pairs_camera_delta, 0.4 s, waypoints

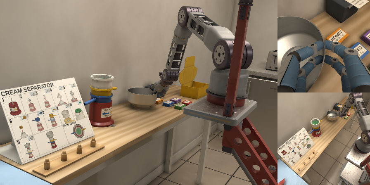R 112 7 2162, -29 43 85, 95 0 33, 0, tips 18 -7 145, 18 6 146, -18 5 145, -18 -8 146. Base. Camera 624, 8 -97 -25

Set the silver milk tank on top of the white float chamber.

position x=+8 y=-50 z=-30 rotation rx=-0.1 ry=+0.3 rz=+0.7 thumb thumb_x=+0 thumb_y=+22 thumb_z=-14 index index_x=+0 index_y=-35 index_z=-25 middle middle_x=+0 middle_y=-32 middle_z=-23 ring ring_x=+0 ring_y=+33 ring_z=-22 | base forward=+0 left=+0 turn_left=+0.0
